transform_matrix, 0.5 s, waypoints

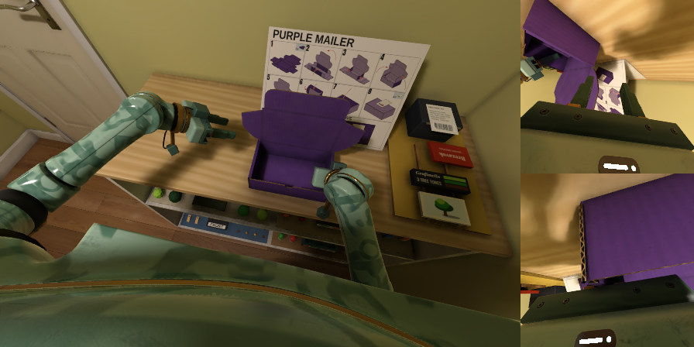R 457 -123 26, 63 0 -77, 0 100 0, 9. L 487 186 121, 46 -65 -60, 79 61 -6, 48. Base. Camera 124 14 571, 47 10 -88, 21 -98 0
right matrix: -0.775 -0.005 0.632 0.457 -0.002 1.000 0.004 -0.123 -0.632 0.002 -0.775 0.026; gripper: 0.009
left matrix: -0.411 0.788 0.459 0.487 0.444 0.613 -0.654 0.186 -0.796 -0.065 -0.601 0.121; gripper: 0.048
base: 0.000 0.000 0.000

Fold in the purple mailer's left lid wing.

right matrix: -0.768 -0.004 0.640 0.458 -0.002 1.000 0.003 -0.123 -0.640 0.001 -0.768 0.025; gripper: 0.000
left matrix: -0.193 0.955 0.225 0.528 0.504 0.293 -0.812 0.192 -0.842 -0.043 -0.538 0.123
